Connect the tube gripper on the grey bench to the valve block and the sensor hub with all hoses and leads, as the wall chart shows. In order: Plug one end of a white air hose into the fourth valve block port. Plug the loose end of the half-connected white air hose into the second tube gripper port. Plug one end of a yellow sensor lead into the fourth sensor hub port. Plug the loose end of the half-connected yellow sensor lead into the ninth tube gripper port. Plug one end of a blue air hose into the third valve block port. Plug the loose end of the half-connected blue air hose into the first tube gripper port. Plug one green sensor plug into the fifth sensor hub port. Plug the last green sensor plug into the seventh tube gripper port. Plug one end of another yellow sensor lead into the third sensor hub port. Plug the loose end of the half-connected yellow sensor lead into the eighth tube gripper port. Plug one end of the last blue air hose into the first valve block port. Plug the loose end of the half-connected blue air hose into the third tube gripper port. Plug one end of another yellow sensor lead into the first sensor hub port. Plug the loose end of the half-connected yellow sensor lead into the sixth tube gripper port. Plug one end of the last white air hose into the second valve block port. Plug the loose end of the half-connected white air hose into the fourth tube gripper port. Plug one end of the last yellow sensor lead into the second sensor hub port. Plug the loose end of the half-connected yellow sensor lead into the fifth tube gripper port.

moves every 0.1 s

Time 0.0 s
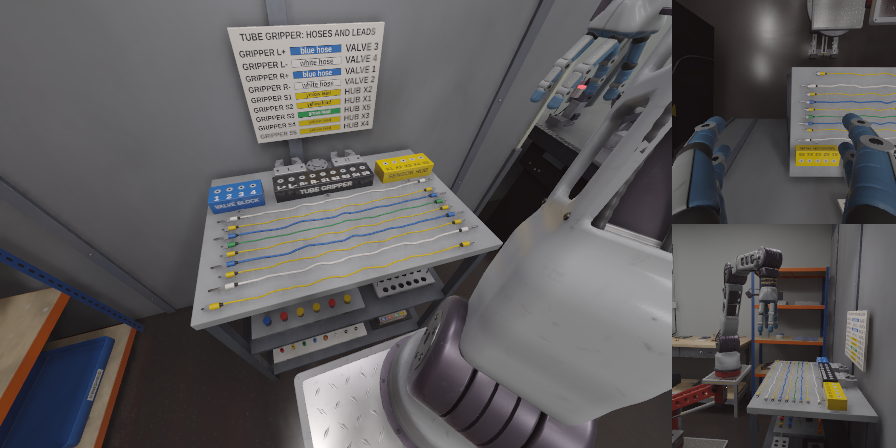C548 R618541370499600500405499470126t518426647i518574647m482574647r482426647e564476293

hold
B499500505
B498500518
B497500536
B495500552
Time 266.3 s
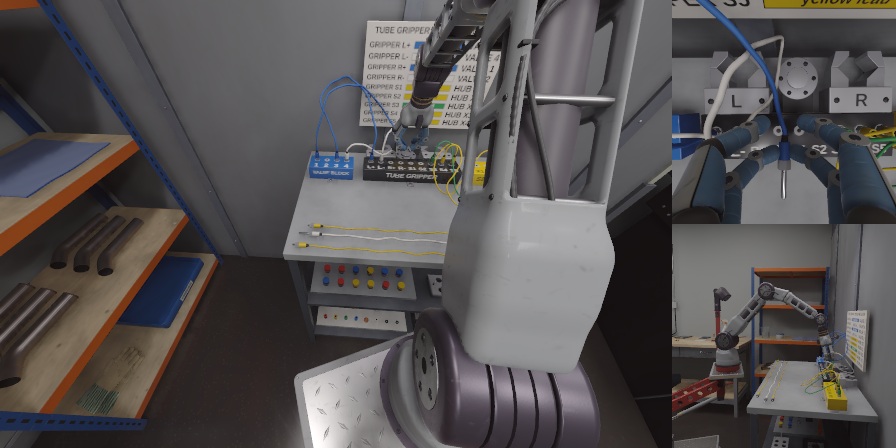C548 R560597427504595529600498494029t518478646i518522646m482512643r482488643e548492326

R493490493526500498500
R492492495526500498500
R492493495526500498500
R492495496526499498500
R492497496526499498500
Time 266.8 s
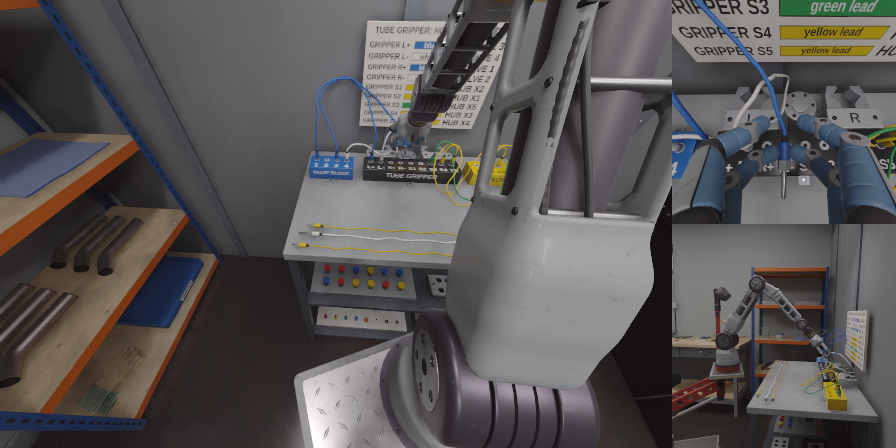C548 R557592425507572569600497493029t518478646i518522646m482512643r482488643e546483313

R491498497526499499500
R492499498527499499500
R492501500527499499500
R492503501527499499500
R493504502527499499500
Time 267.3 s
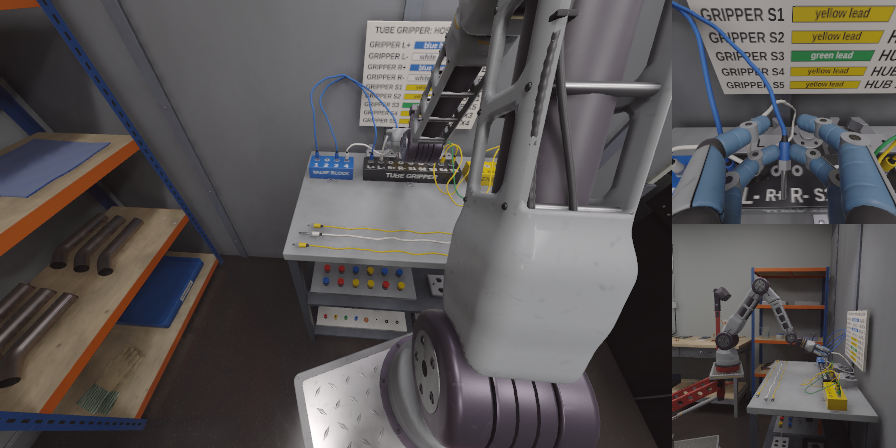C548 R553591425507534594600499493029t518478646i518522646m482512643r482488643e545487320

R494506504526499499500
R495507505523499499500
R497508506520499500500
R498508507516500500500
R499508508511500500500
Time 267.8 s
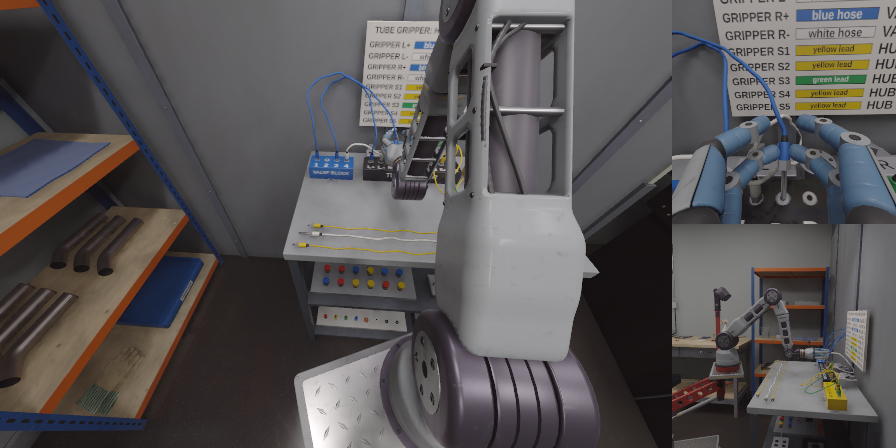C548 R551593427506498600600500494029t518478646i518522646m482512643r482488643e545503338

R500505505
R501503502
hold
hold
hold
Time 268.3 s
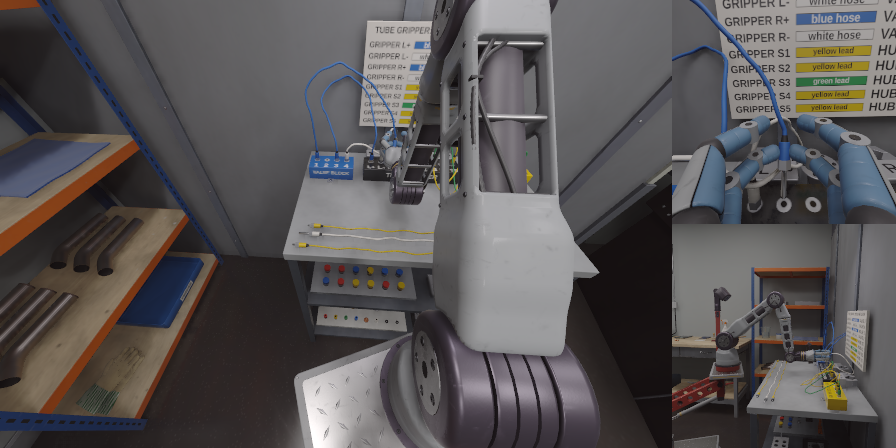C548 R551594428506493600600500494029t518478646i518522646m482512643r482488643e545507341

hold
hold
hold
hold
hold
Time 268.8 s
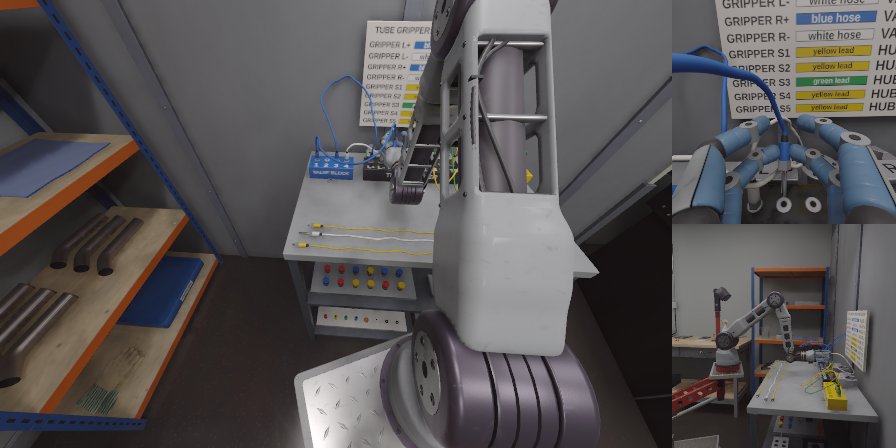C548 R551594428506493600600500494029t518478646i518522646m482512643r482488643e545507341

hold
hold
hold
hold
hold
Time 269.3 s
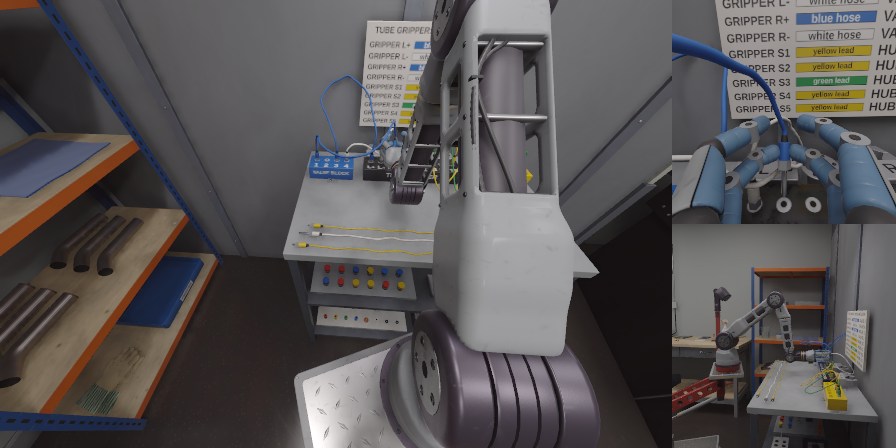C548 R551594428506493600600500494029t518478646i518522646m482512643r482488643e545507341

hold
hold
hold
hold
hold
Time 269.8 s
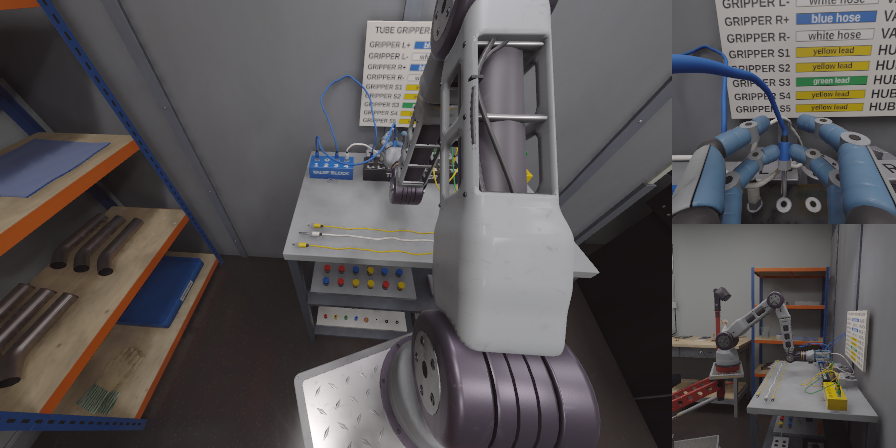C548 R551594428506493600600500494029t518478646i518522646m482512643r482488643e545507341

hold
hold
hold
hold
hold
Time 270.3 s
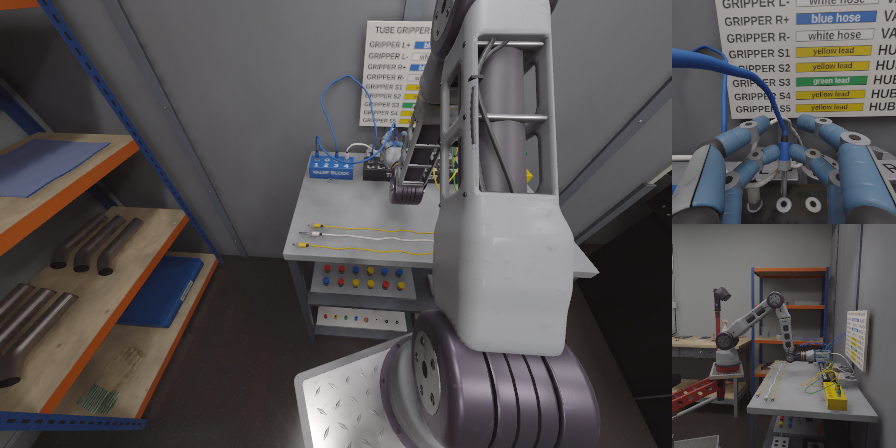C548 R551594428506493600600500494029t518478646i518522646m482512643r482488643e545507341

hold
hold
R500504499503500499500
R499508498505500499500
R499510498505501500500
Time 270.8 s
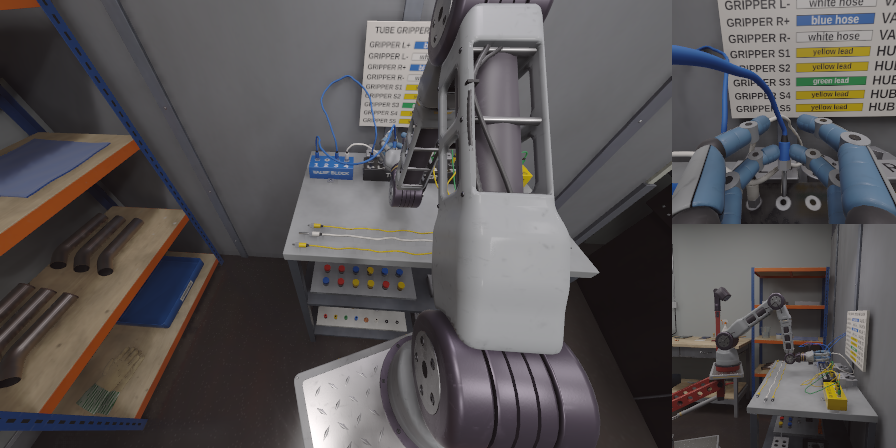C548 R551596428506490599600500494029t518478646i518522646m482512643r482488643e546510343

R499508499505501500500
R500507501504500499500
R500505502
R500503502501500500500
hold
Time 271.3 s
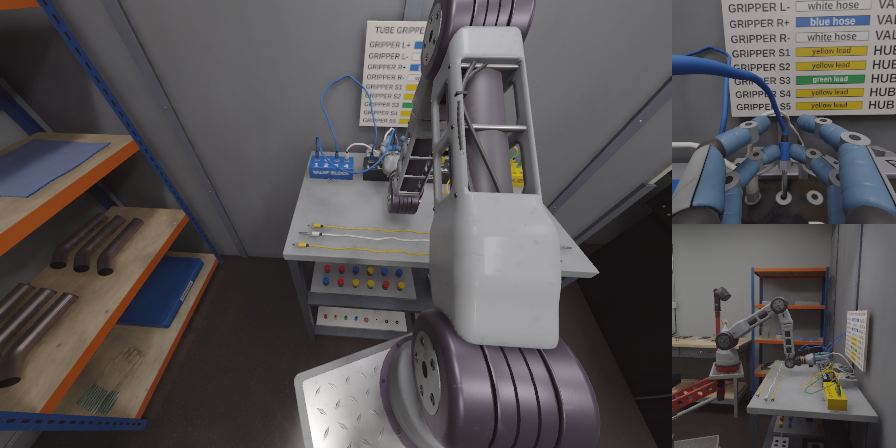C548 R550598428506484599600500494029t518478646i518522646m482512643r482488643e546515347

hold
hold
hold
hold
R499503504
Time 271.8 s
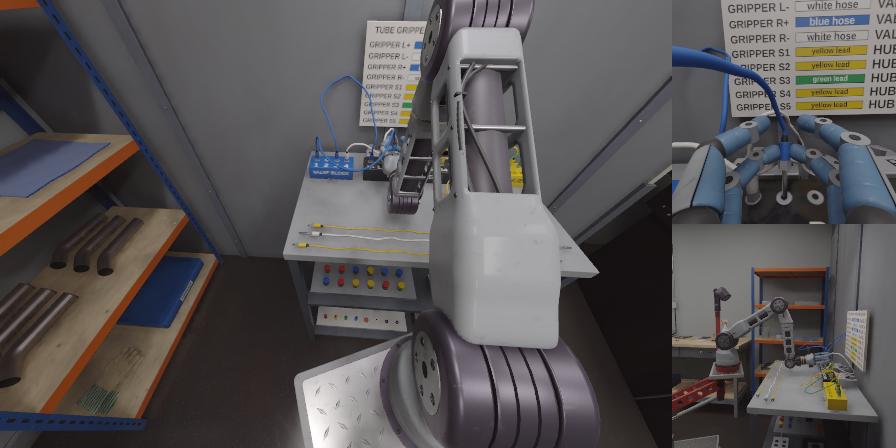C548 R550598428506484599600500494029t518478646i518522646m482513643r482488643e546515347

R499505506
R499506505
R500506502
R500506501500501499500
R499507501r500511495
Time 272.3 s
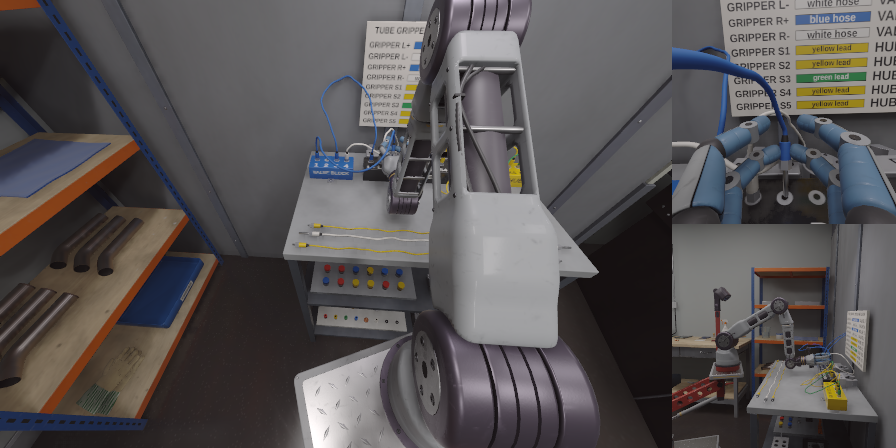C548 R550599429506484599600501494029t518478646i518522646m482513644r482489643e546516348

R499507500
R498506498
R498506496
R498506496
R498505496r500507497
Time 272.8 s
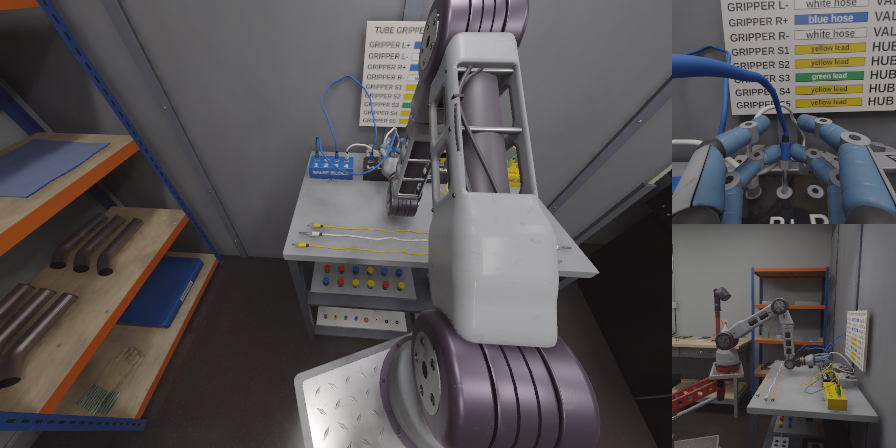C548 R550600427506484599600501494029t518478646i518522646m482513644r482489643e545517348

R498504496
R498503496
R499503496
hold
Rm500486493
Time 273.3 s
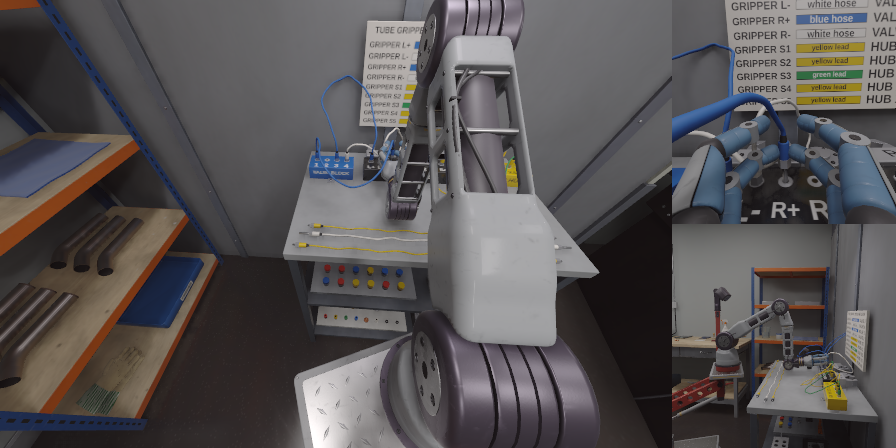C548 R550601425506484598600500493029t518478646i518522646m482512644r482487643e545518349

hold
hold
hold
Rm500487494
hold
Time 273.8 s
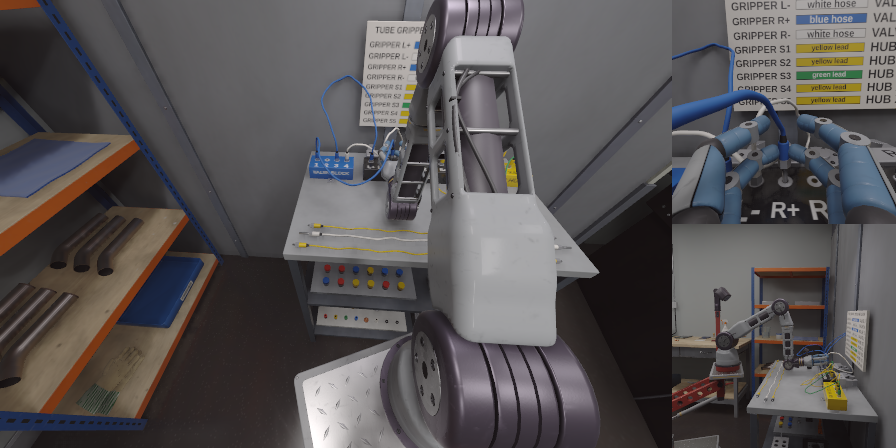C548 R550601425507484598600500493029t518478646i518522646m482512643r482487643e545518349

hold
hold
R501502499
R501503499498500500500
R501505500496500500500
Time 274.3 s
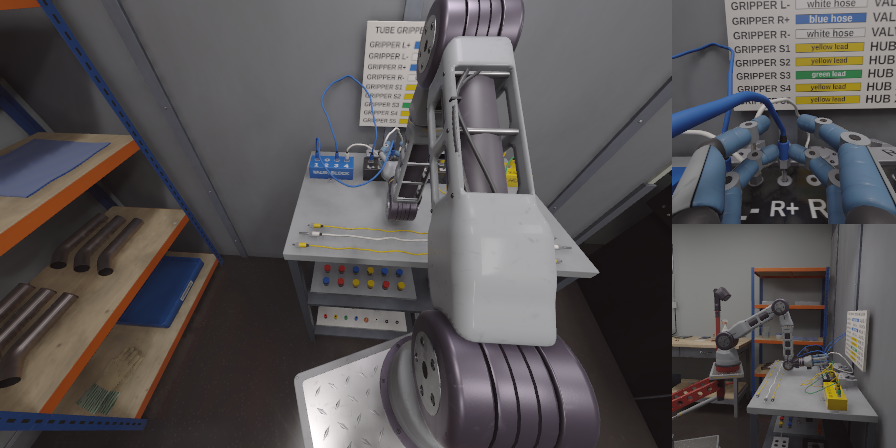C548 R550601425507484599600500493029t518478646i518522646m482511643r482487643e545518349

R500506500494500500500
R500507500493500501500
R500505501492500501500
R501505501493500501500
R501503500495500500500
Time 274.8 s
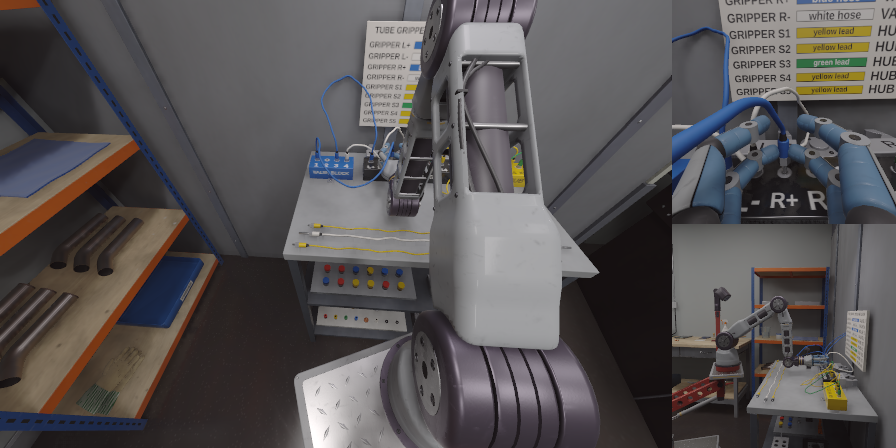C548 R550603426507495600600500493029t518478646i518522646m482511643r482487643e545513346

R500503500
hold
hold
R500501501m500498500r500498502
R500501501500500500500t500504500i500497500m500507503r500493503
Rt500503499i500495499m500502502r500499502
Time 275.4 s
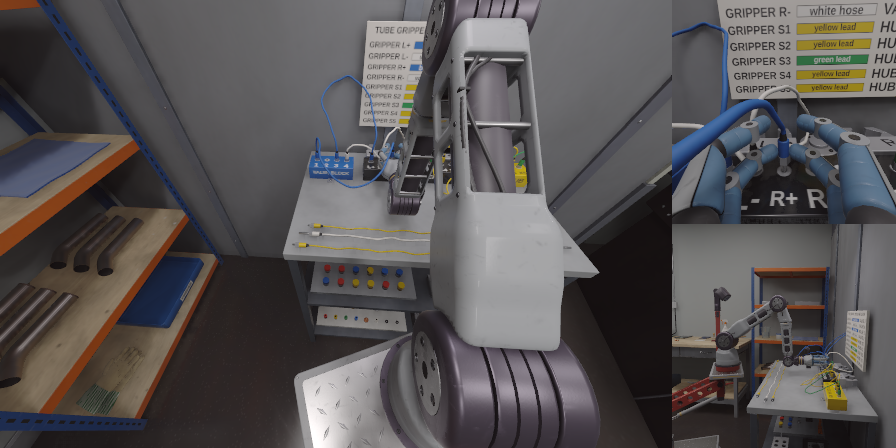C548 R550604426506497600600500494026t518479646i518521646m482514645r482485645e545513346

R500500501t500511497i500485495m500489497r500511497
R500497500t500517493i500475489m500476489r500522490
R500495500i500479492m500478490r500521491
R499493499t500493503i500510505m500508502r500493502
R499492499t500489505i500514506m500510502r500492503
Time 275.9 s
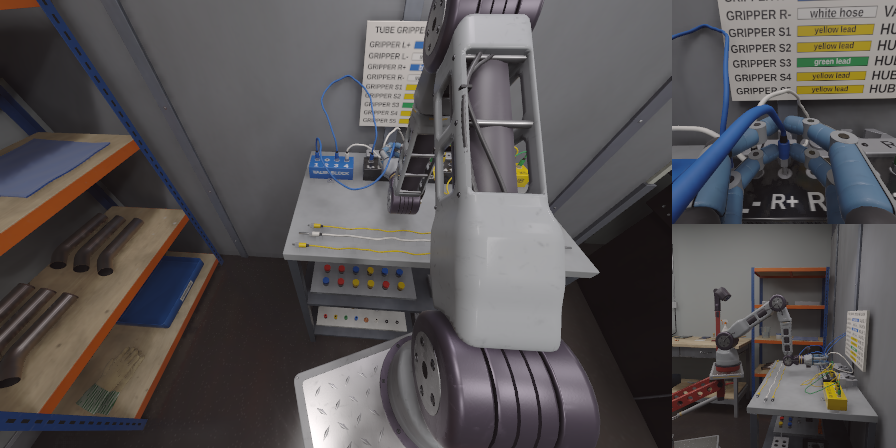C548 R550602425506497600600500494007t518487644i518510644m482514646r482486645e545512345

R499494499t500489505i500516506m500510502r500491503
Rt500496501i500507502m500505501r500495501
Rt500501500i500501500m500500501r500499500
Rt500502499i500498499m500498500
Rr500501500
Ri500498500
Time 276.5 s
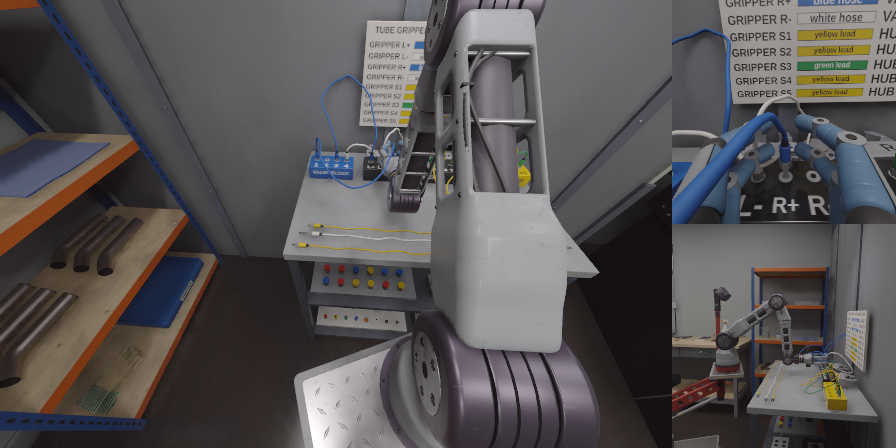C548 R550601425506497600600500494022t518481647i518519647m482519647r482481647e545510344

Rt500503500i500498500m500497500r500502500
Rt500505500i500495500m500494500r500505500
Rt500505500i500494500r500506500
Rt500505500m500494500r500506500
Rt500505500i500494500m500494500r500506500
Rt500505500i500494500m500498500r500506500
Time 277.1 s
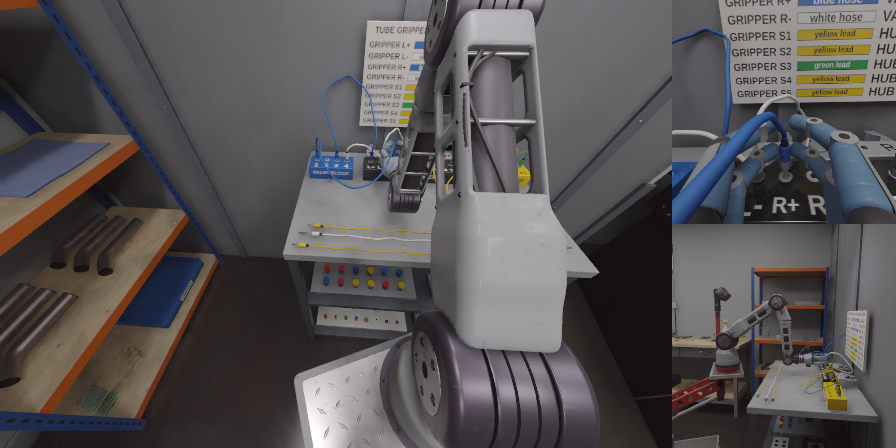C548 R550601425507497600600500493008t518488647i518513647m482514648r482487647e545510344

Rt500505500i500494500m500499499r500501499
Rt500505500i500494500
Rt500501499i500498499m500494498r500505498
Rt500508495i500487493m500481492r500518493
Rt500519489i500473483m500467483r500532483
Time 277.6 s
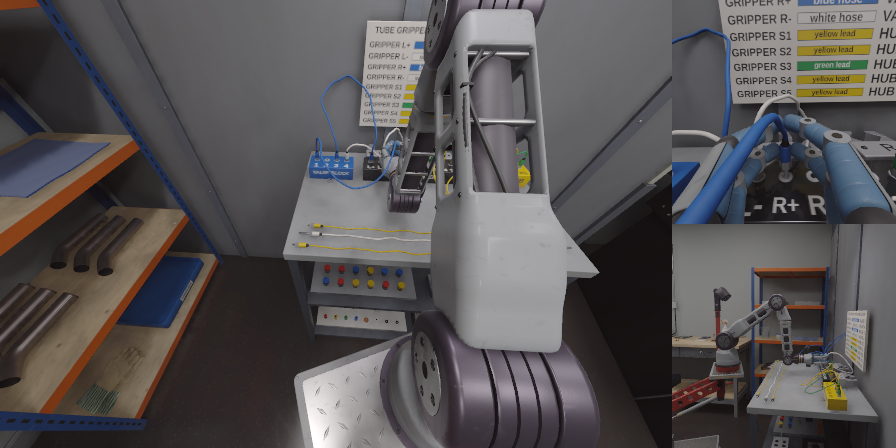C548 R550601425507497600600500493000t518493646i518506646m482513647r482489647e545510344

Rt500527482i500462472m500456470r500543470
R500501500t500527482i500462472m500455469r500543469
R500507499i500463472
R501513499
R500517499
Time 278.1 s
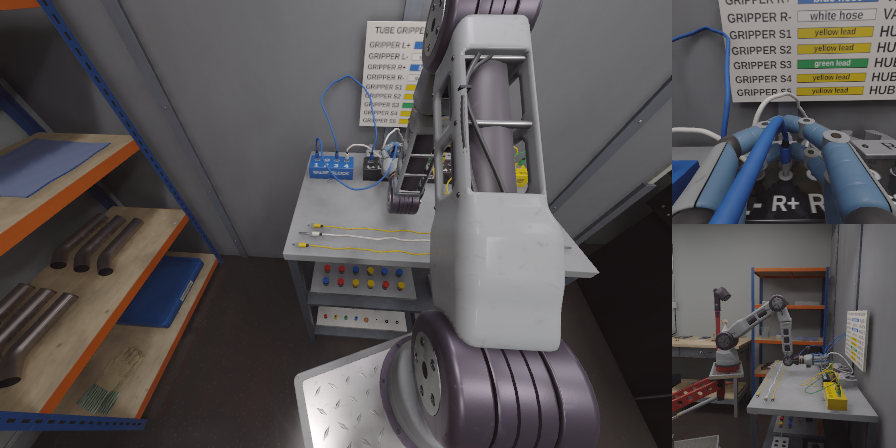C548 R550602426506496600600500494000t518495645i518505645m482512647r482490646e545512345

R500518498
R500519498
R501517499
hold
hold
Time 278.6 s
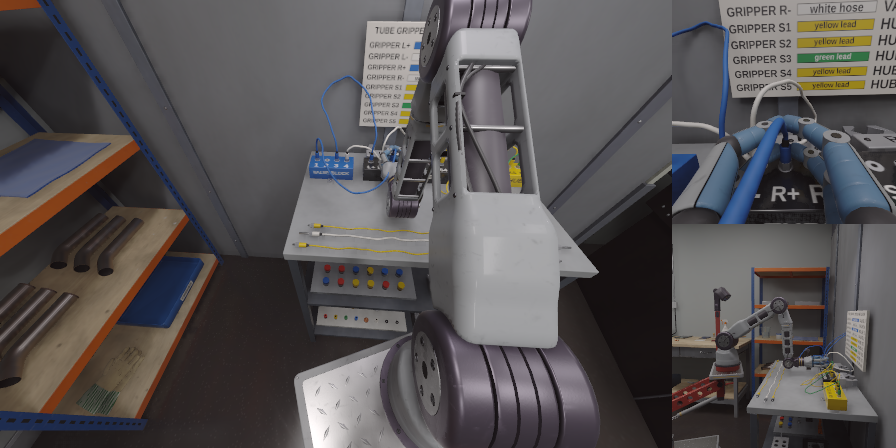C548 R550605426506495600600500494000t518495645i518505645m482512647r482490646e545515348

R500511498
hold
hold
R500507499
R500501498
R500498498
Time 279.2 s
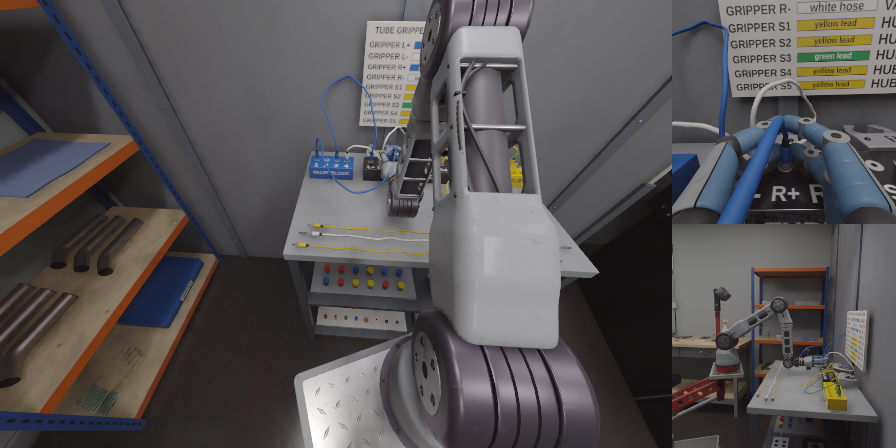C548 R550605426506496600600500494000t518495645i518505645m482512647r482490646e545514347

R500496498
R500495498
hold
hold
hold
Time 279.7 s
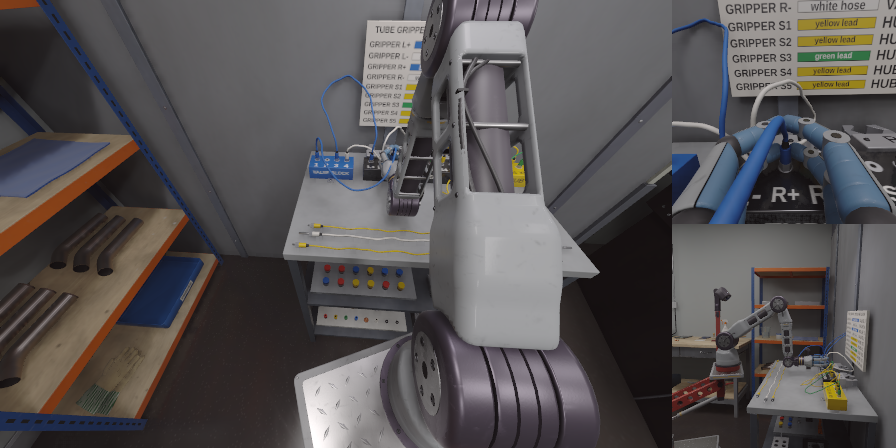C548 R550605425506497600600500494000t518495645i518505645m482512647r482490646e545513346

hold
hold
R500496498501500499500
R500497498t500522486i500467476m500460473r500538474
R501499498t500507495i500486491m500478488r500519489
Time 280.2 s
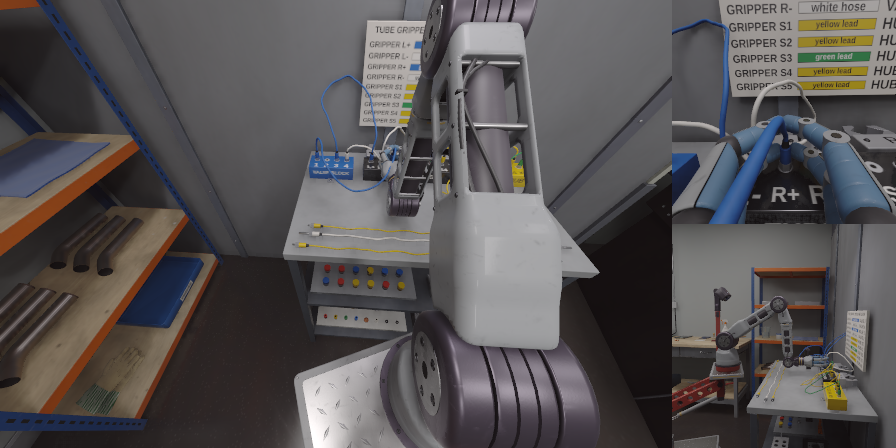C548 R550605426506497600600499494000t518495645i518505645m482512647r482490646e545514346

R501500497t500487501i500511500m500503498r500495499
R500500497t500481502i500520502m500513500r500485501
R500500496t500482502m500514500r500484500
R499501496m500512500r500484500
R499500492499500500500t500497500m500504500r500486500
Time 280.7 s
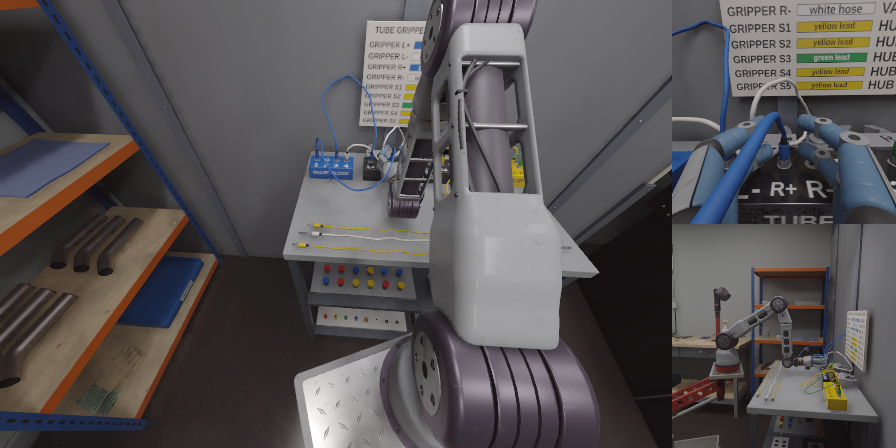C548 R550605424506496600600499494032t518475647i518523647m482526646r482478645e545514347

R498498484497500501500
R500493475493500497500r500491501
R503488468488501490500m500499500r500499501
R509482465484501482500r500505501
R514479465480500476500r500507500
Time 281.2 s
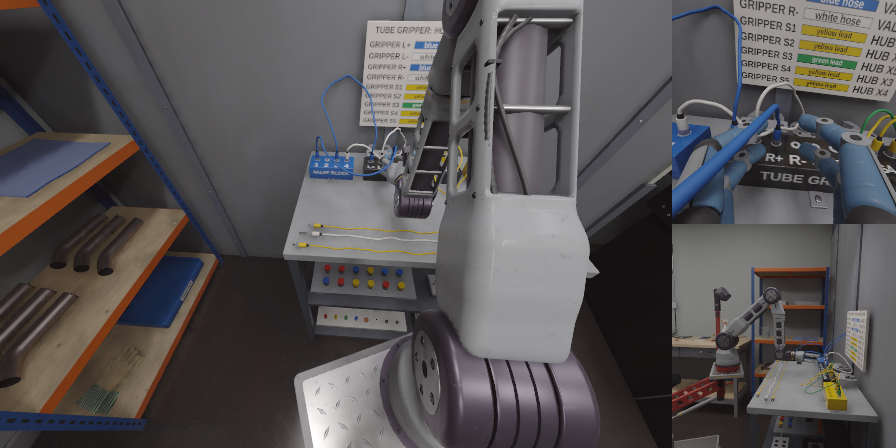C548 R552600409508514599598481494033t518475647i518524647m482525647r482471647e545500335

R521479466478499472500
R526480468477498470500
R532482469476496470500
R537484468475495471500
R542486467474494472500
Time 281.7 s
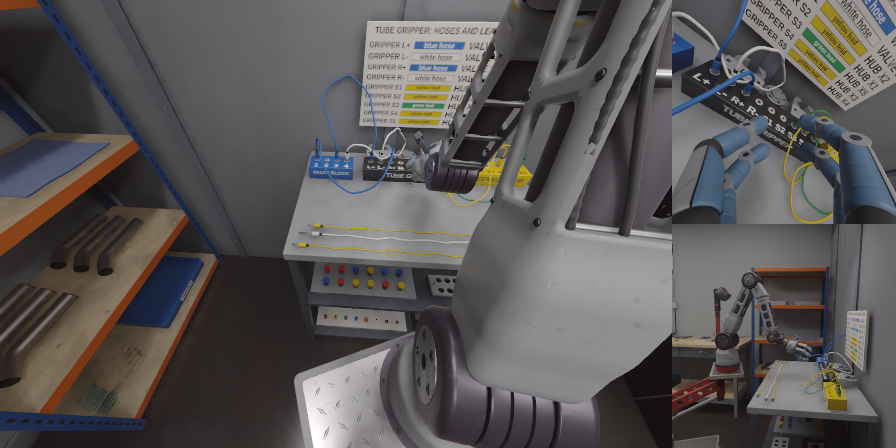C548 R568592392518546587575437518033t518475646i518524647m482525647r482475646e548478303

R546489466473494474500
R550491466473493477500
R553495467472492481500
R554498467472492484500
R555501468472491488500
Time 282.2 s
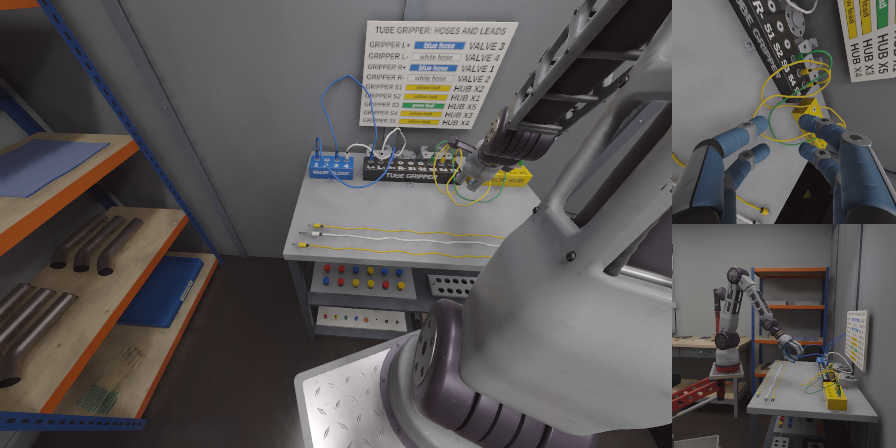C548 R593590374528574561545433560033t518475646i518524647m482525647r482475646e550471281

R556504469473491492500
R558507469473490495500
R559510469474489500500
R559514470475489503500
R557519471476488506500
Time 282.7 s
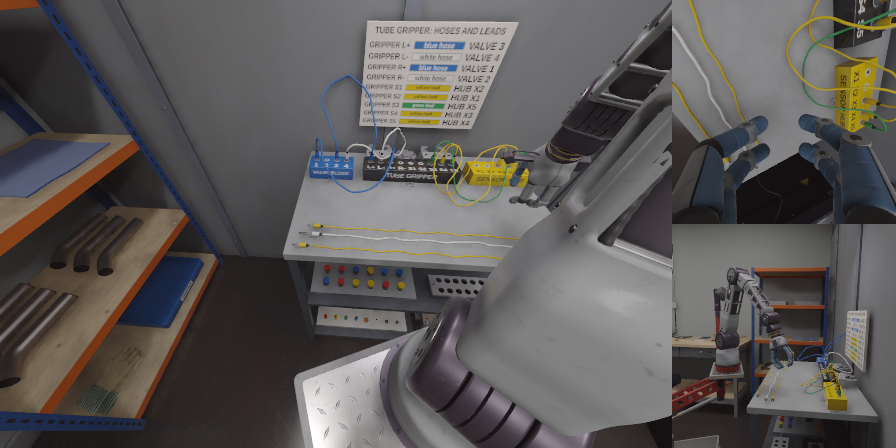C548 R621595358521594528527467590033t518475646i518524647m482525647r482475646e560473284

R556524473478487508500
R551528478481486511500
R541531484484487512500
R528530491488489510500
R516527497492493507500
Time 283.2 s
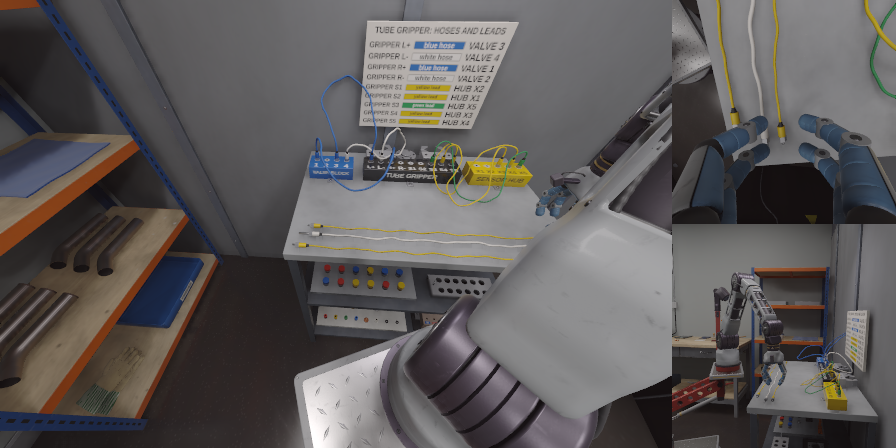C548 R641609348499600503508497600033t518475646i518524647m482525647r482475646e584485297

R508518500495497504500
R503509500
hold
hold
R500500501
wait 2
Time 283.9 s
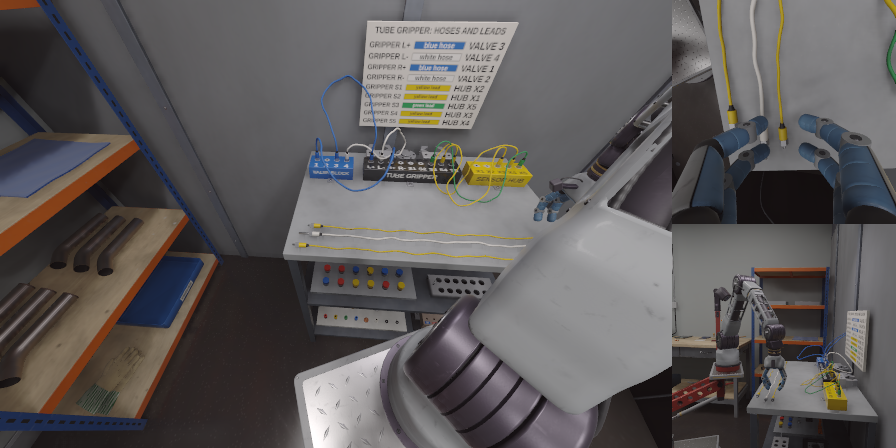C548 R642612348497600500507500600033t518475646i518524647m482525647r482475646e589489300

R500500501
hold
hold
hold
R499507500500499500500t500503500i500496500m500497500r500503500
R498515499500497500500t500505500i500494500m500495500r500505500
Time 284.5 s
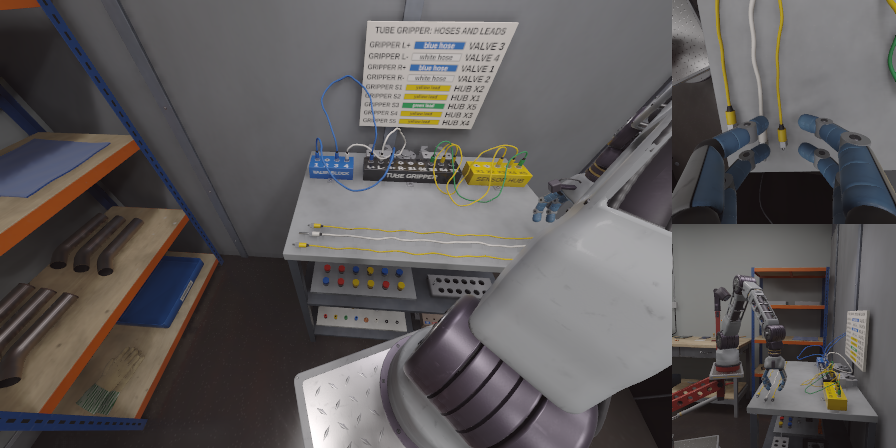C548 R642614348497600500506500600030t518477646i518523647m482524647r482476646e589490301

R498519499500496500500m500495500
R499518499500496500500t500501500i500499500m500499500r500502500
R499515500500497500500t500506498i500490497m500491497r500509497
R499512500t500501500i500499500m500499500r500501500
R500508500t500503499i500495498m500495499r500504499
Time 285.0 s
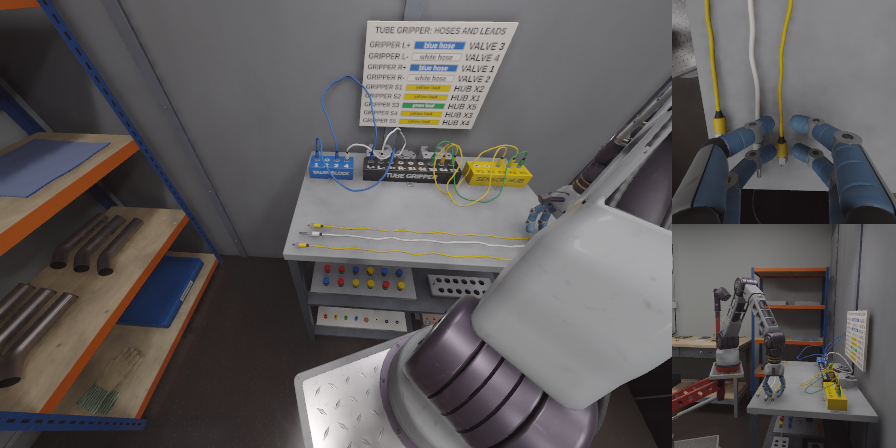C548 R642622348497600500501500600017t518482646i518515646m482517646r482483645e592493303

R500507500t500508498i500490496m500489497r500511497
R500504501t500499501i500503501m500501501r500499501
R500502502
R500503503m500508503r500493503
R500505502m500504501r500496501
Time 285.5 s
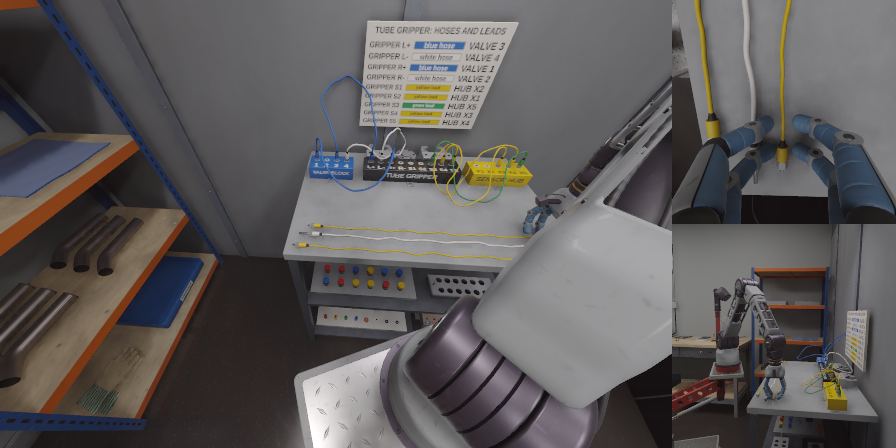C548 R642624349497600500501500600020t518482647i518517647m482517646r482482646e593494305

R500506501r500499500
R500508501
R500508501
Ri500501500m500503501
Rt501500500r500500501
Ri500502500
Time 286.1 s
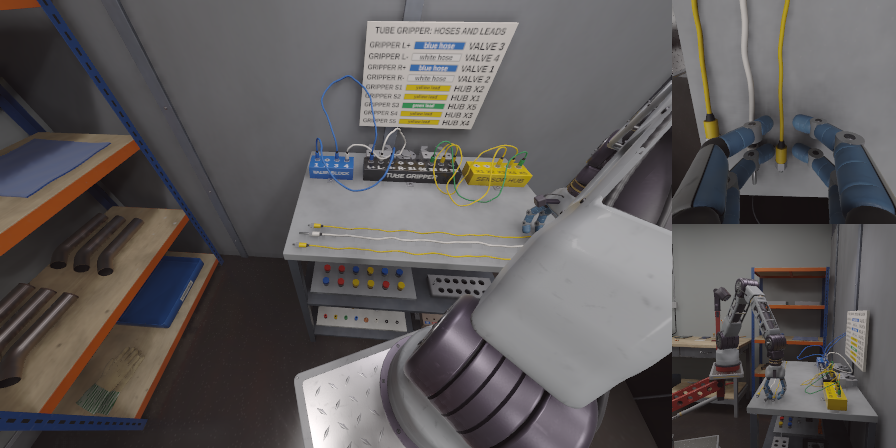C548 R642624349497600500501500600020t518481647i518518646m482517646r482481646e593494305

Rt501502500i500499500m500501501
Rt500505500i500496500m500498501r500503501
Rm500497501
Rt500505500i500496500
Rt500505500i500496500m500497501r500503501
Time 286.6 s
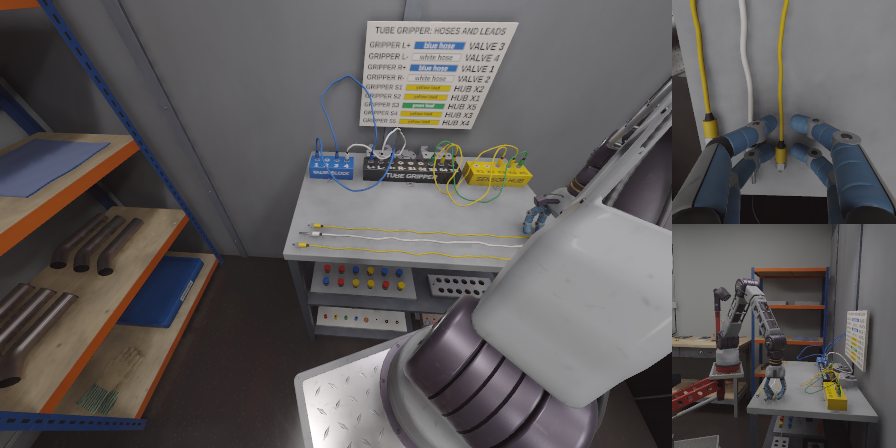C548 R642624349498600500501500600012t519486646i518514646m482515646r482482646e593494305

Ri500496501m500496501r500504501
Rt500505500i500496500
Rt500505500i500495500m500496500
Rt500505500i500495500m500496500r500504500
Rt500505500i500495500m500496500
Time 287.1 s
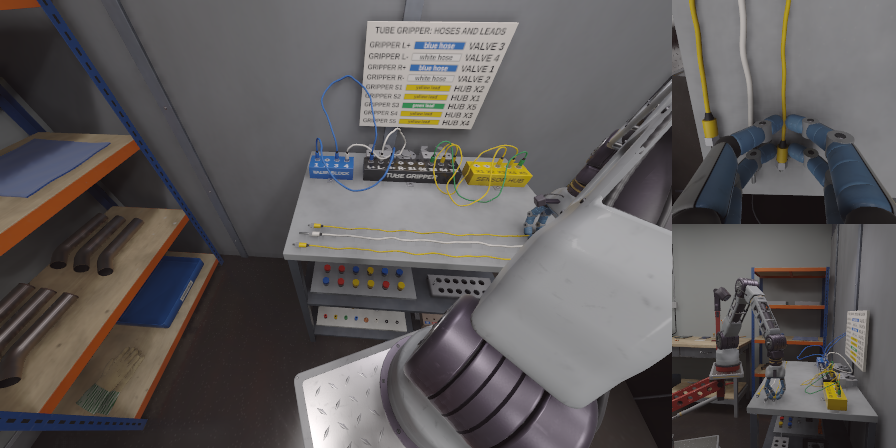C548 R642624349498600500501500600001t519492647i518510647m482512646r482484646e593494305

Rt500505500i500494500m500501500r500499500
Rt500506499r500499500
Rt500508496i500489495m500491496r500509497
Rt500519489i500473485m500474487r500526488
Rt500529481i500460472m500462475r500539477
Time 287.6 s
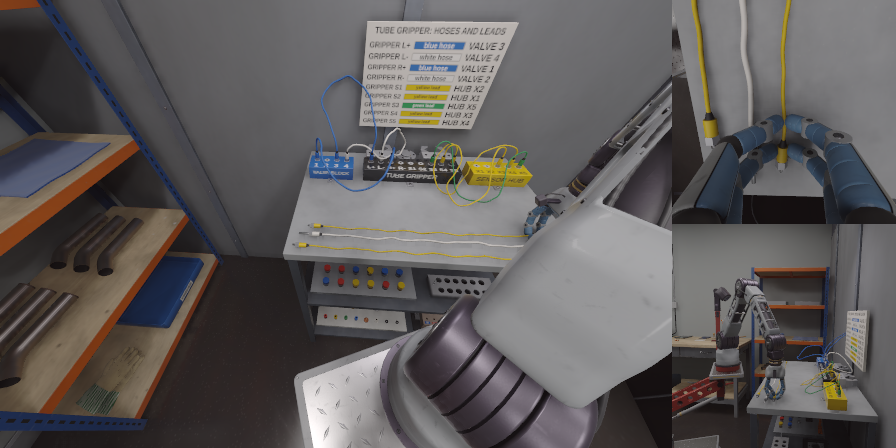C548 R642624349496600500501500600000t518493647i518509647m482510646r482486646e593495305

Rt500532479i500457468m500460471r500540473
Ri500458469m500460472r500540474
Rt500527481i500462471r500539475
hold
Rm500461473
hold
R499506500
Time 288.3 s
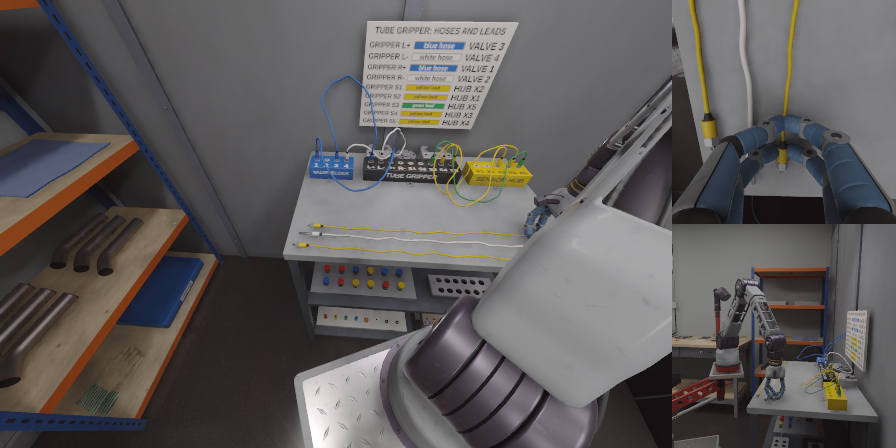C548 R642624349497600500501500600000t518496645i518505645m482509645r482487645e593495305

R499499500
R499491500
R499479503502500502500t500528481
R498470507504501504500
R496468513511502509500
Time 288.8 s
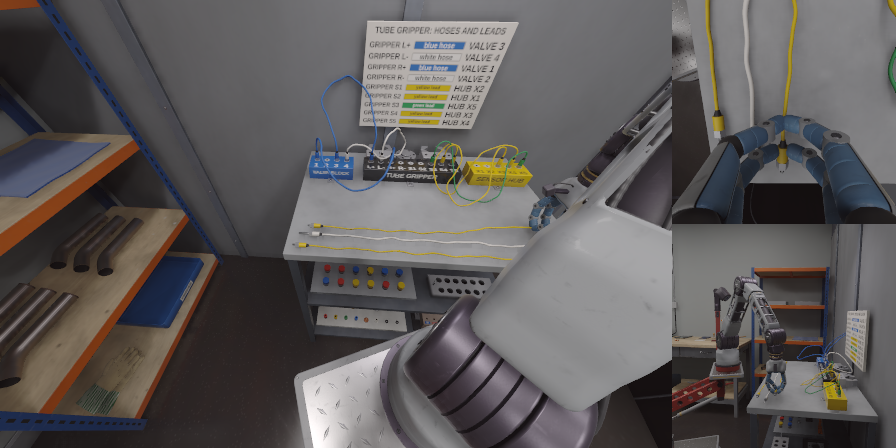C548 R641615351493600504502496600000t519496646i518505646m482509645r482487645e591492303

R495469519518503515500
R495474523521504519500
R494478526522504520500
R494483527523504520500
R494485527523504520500
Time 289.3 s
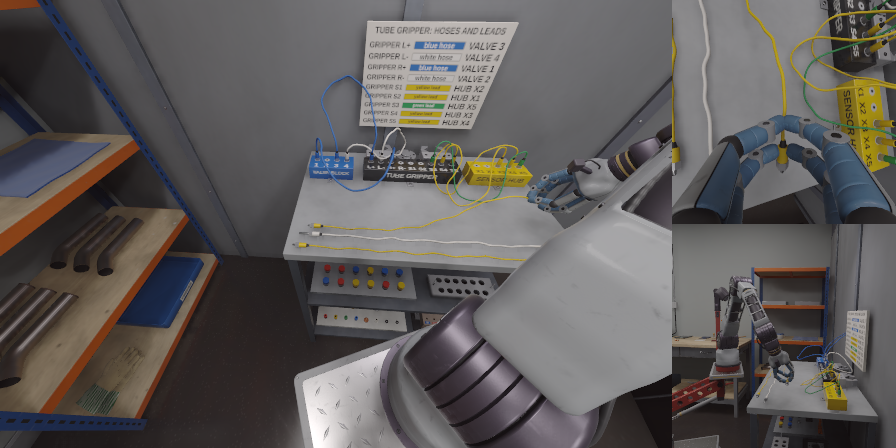C548 R637603365465584540516463592000t519496646i518505646m482509645r482487645e596492297

R494488528522505521500
R493489528521505521500
R493491528520507522500
R493492528519509522500
R492495529517511523500
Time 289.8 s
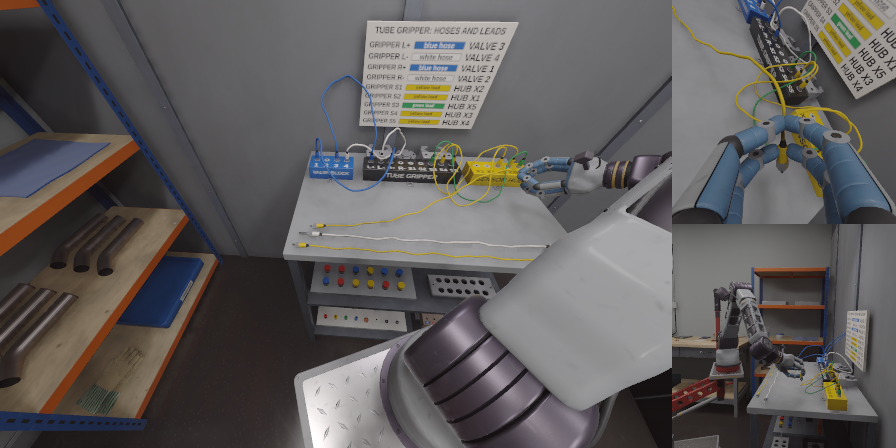C548 R633596380447548570544445571000t519496646i518505646m482509645r482487645e606501299

R492496529516512523500
R492496529514513523500
R492496530513515522500
R491498530511516522500
R491499530509518522500
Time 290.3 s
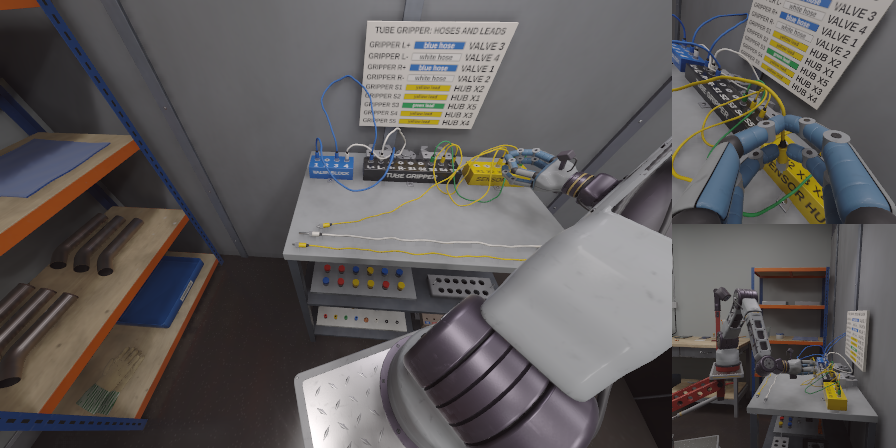C548 R629593396456511589579457544000t519496646i518505646m482509645r482487645e610510307

R491499530507519522500
R491500530506520521500
R492502530503521521500
R493503530501522520500
R494504528499520517500
